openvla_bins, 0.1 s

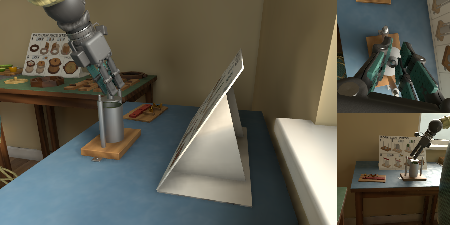R -157 -76 702, 30 70 65, 79 20 -58, 17. Base. Camera 329, 0 -95 -32

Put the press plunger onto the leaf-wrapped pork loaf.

128 128 128 128 128 128 0 128 128 128
